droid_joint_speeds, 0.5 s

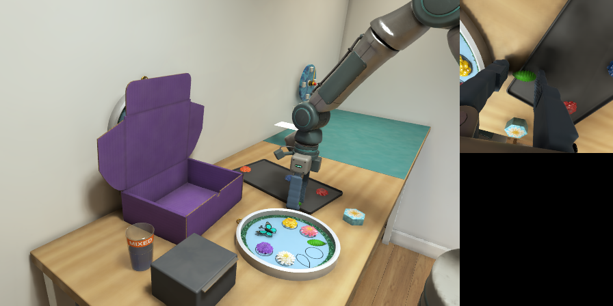R joints 9 31 112 1 37 157, 528 -73 836, 0 1 -100, 25 -97 -1, 49. Torso joints 110. Base. Camera 162 686 1292, 60 -71 -37, -75 -66 5

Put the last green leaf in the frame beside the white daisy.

[-0.01, 0.01, 0.00, 0.00, -0.01, 0.01, 0.59, 0.000, 0.000, 0.000, 0.000]
